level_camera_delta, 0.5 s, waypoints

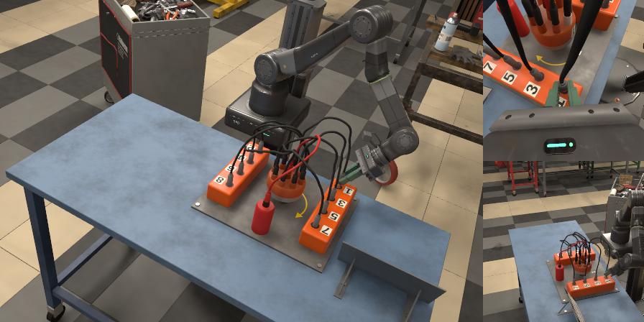R 459 921 1128, -65 76 -2, -2 0 100, 15. Base. Camera 1028, 9 62 78, 99 -14 0

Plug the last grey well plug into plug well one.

R499523500500500500485 B500500500
